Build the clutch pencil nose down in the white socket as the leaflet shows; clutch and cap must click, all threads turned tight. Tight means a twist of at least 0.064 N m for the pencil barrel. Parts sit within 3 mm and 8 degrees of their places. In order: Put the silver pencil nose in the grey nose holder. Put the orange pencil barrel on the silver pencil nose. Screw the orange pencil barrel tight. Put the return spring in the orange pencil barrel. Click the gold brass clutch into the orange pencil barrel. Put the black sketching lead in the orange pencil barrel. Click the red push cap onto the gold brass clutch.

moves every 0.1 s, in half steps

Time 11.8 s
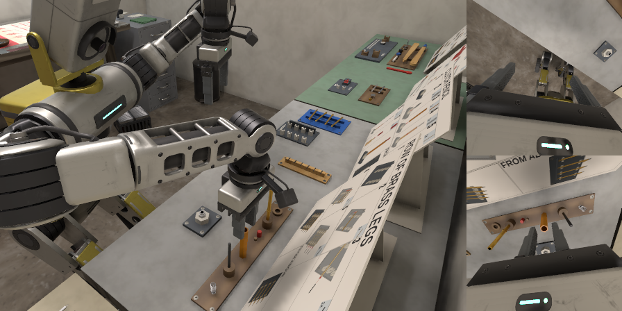C536 R508620355500600500442500418030e448556316 L491589443500600500472500404110e485553512

R502532499
R500530500
R500526500
R500518500
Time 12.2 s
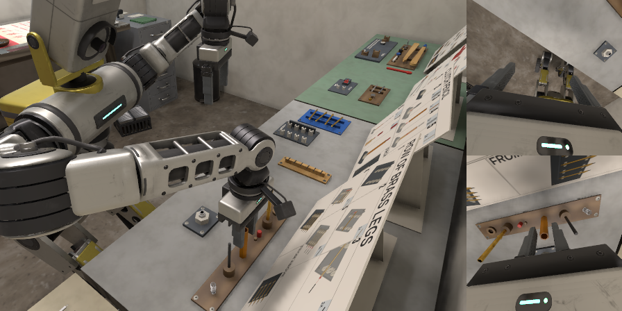C536 R508626355500600500442500418030e449559315 L491589443500600500472500404110e485553512

R500508500
hold
R500500500
R500500500500500500478
hold
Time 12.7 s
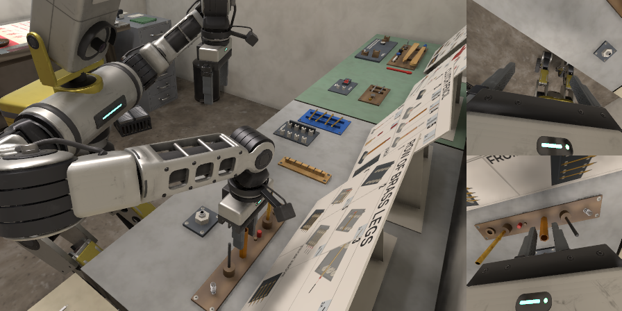C536 R508627355500600500442500418023e449559315 L491589443500600500472500404110e485553512

hold
hold
R500490500
R500476500
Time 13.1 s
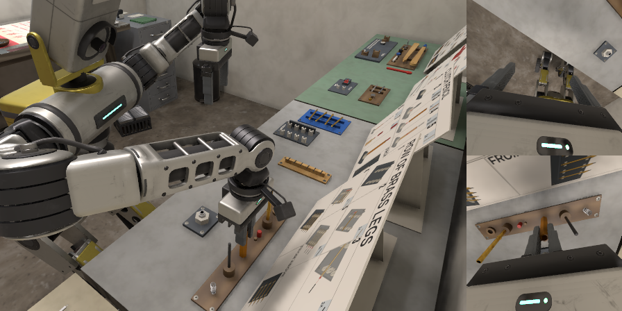C536 R508626355500600500442500418014e449559315 L491589443500600500472500404110e485553512

R499460503500500500504
R494450506
R478452523e488470508
R460462542
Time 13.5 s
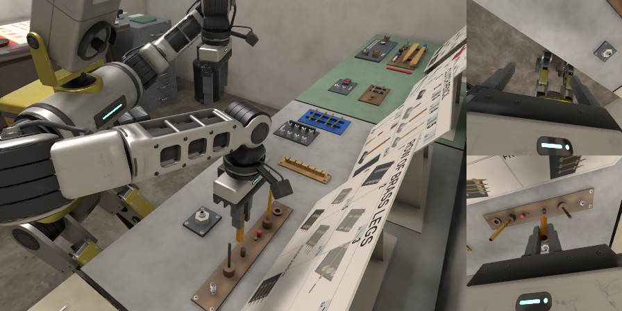C536 R505616358500600500442500418014e447555316 L491589443500600500472500404110e485553512

R442478559
R433494568
R433506568
R440512564e500480517
